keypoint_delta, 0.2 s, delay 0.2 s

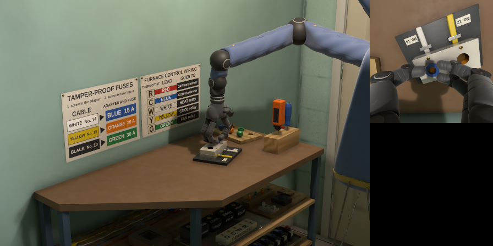R 132 756 2214, 0 100 0, -73 0 -68, 21, tips 0 -22 157, 15 20 161, -15 23 161. Camera 808, 0 29 96, 100 1 0

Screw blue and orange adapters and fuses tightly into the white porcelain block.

R499501498498500475505501526t500512494i500489493m500487493
